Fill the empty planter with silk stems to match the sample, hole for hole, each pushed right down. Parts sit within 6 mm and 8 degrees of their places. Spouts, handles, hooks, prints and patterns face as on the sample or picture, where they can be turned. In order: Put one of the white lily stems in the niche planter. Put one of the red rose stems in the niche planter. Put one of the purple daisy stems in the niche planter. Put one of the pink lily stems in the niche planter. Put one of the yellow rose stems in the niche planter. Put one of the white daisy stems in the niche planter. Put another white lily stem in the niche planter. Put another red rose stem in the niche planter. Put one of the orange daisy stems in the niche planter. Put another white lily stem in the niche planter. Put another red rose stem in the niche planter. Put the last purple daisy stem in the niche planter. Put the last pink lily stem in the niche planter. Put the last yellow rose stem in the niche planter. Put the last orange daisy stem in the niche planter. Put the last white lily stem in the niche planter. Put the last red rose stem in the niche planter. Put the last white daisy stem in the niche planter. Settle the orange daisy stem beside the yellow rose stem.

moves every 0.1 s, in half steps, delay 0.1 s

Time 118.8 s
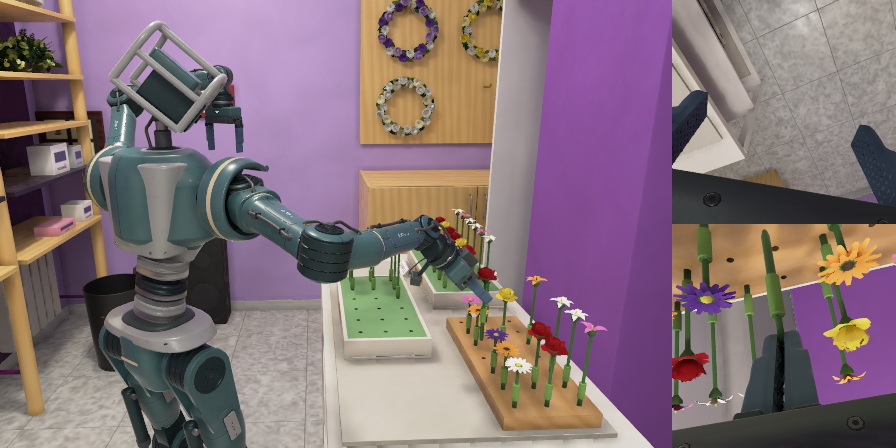C515 R583611507571571504494500600004e498565446 L413545629499600500416499554110e341509629

R425500575
R432498581500500500500
R437498586
R439498586
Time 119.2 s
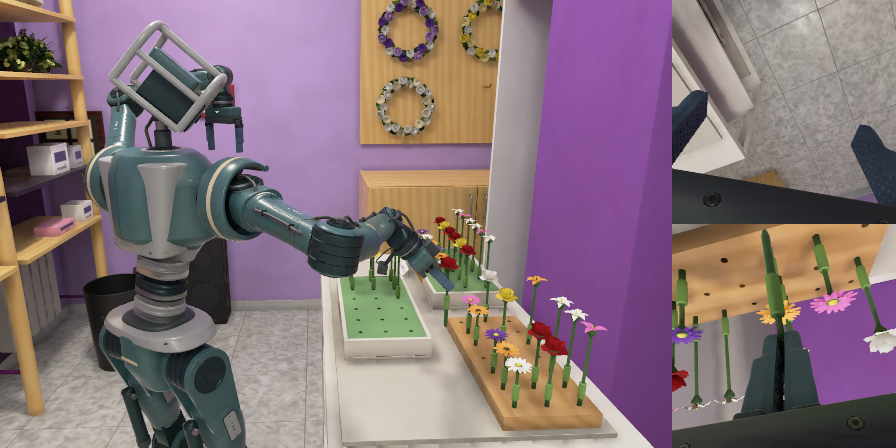C515 R566611524571571504494500600004e504563451 L413545629499600500416499554110e341509629

R438498588
R441498586
R440498590
R440498588
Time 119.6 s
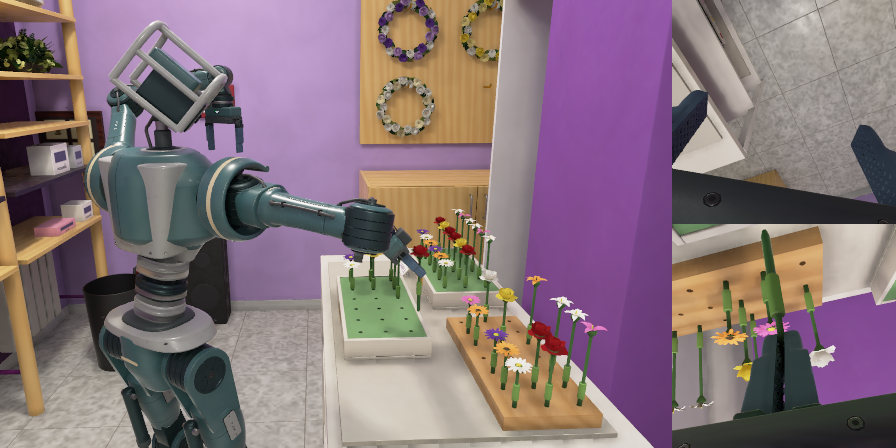C515 R552610543571571504494500600004e518558467 L413545629499600500416499554110e341509629

R440498588e545468618
R443498587
R443498585500498498500
R447506573
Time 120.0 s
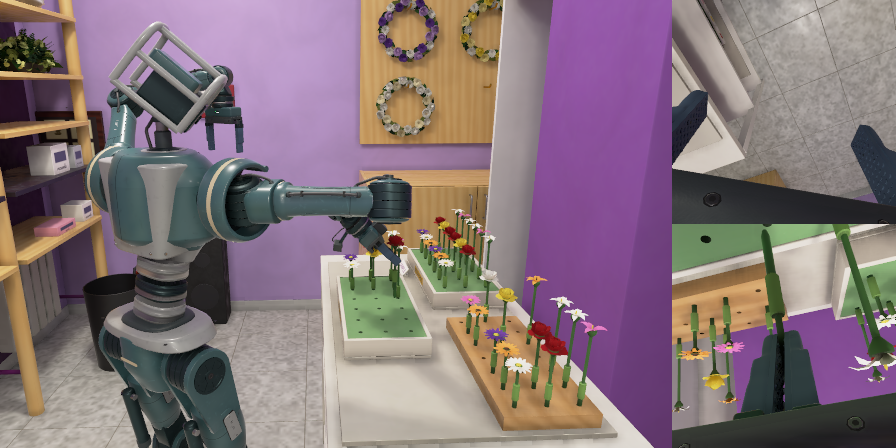C515 R539610562570571504494500600004e529552494 L413545629499600500416499554110e341509629

R459512557
R475514536502500502500
R488514518
R497510506
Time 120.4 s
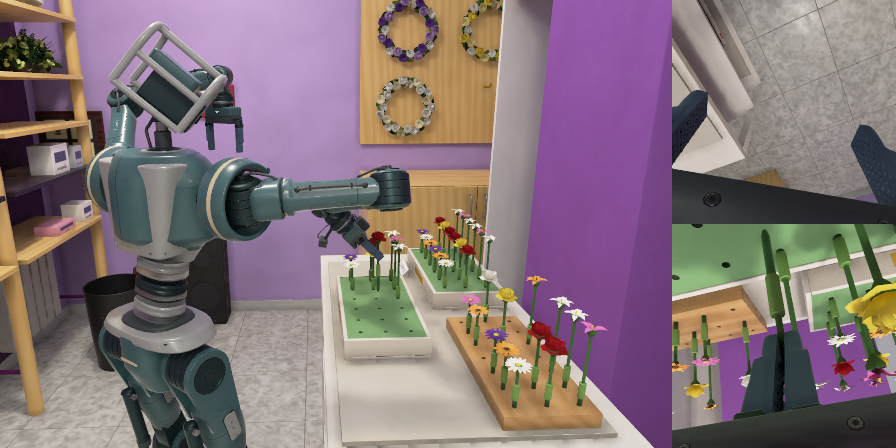C515 R530612575571571504494500600004e530552513 L413545629499600500416499554110e341509629

hold
R500500500
hold
hold
R500508502e499498508
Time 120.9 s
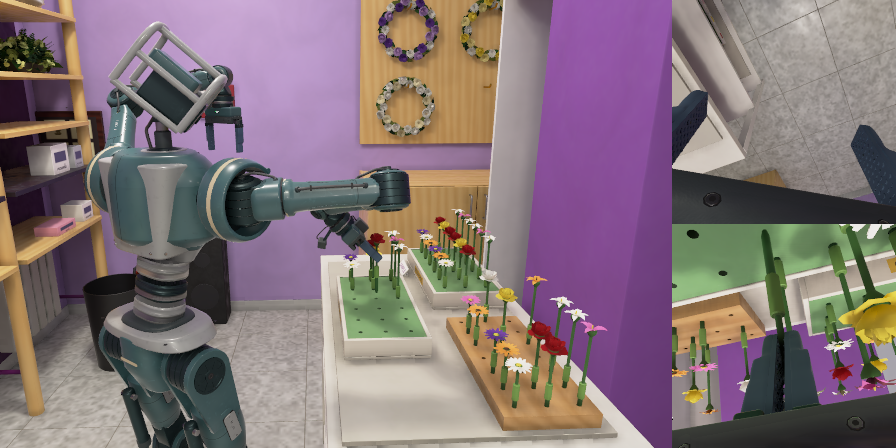C515 R530613576570571504494500600004e530552514 L413545629499600500416499554110e341509629

R500518502e500498508
R500524500
R498528500
R500534500
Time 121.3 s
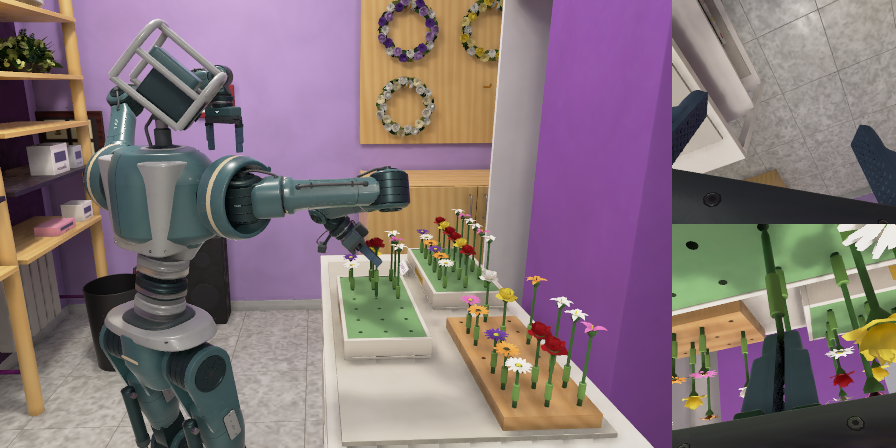C515 R529618576570571504494500600004e530552515 L413545629499600500416499554110e341508630

R500540500
R500546500
R500548500
R500540500
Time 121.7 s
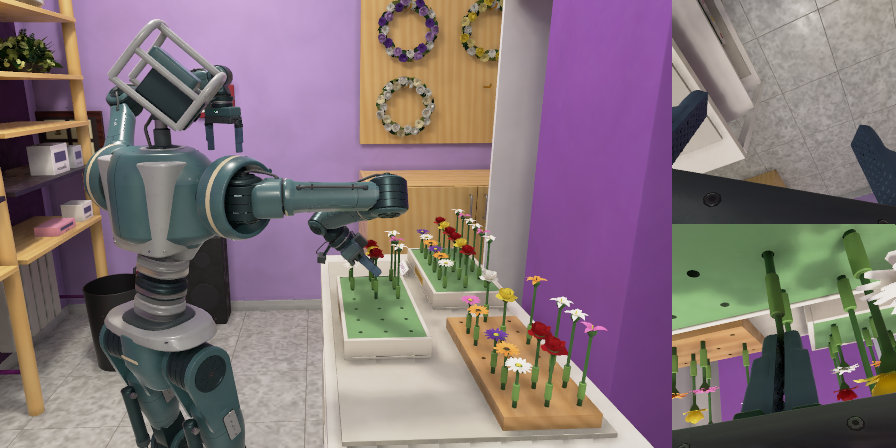C515 R529625576571570504494500600004e530556517 L413545629500600500416500554110e341508630

R500530500
R500520500
hold
hold
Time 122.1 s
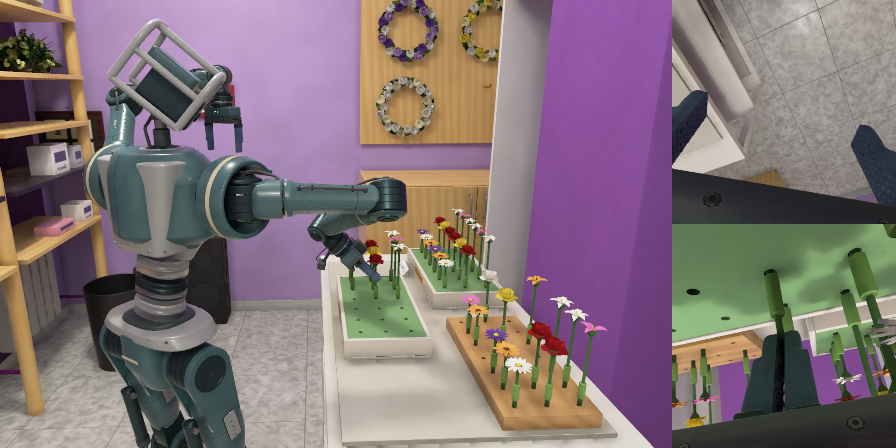C515 R529629576571570504494500600004e530559519 L413545628500600500416500554110e341508630

R502508498500500502522
R502502498
R502494500502500502500
hold
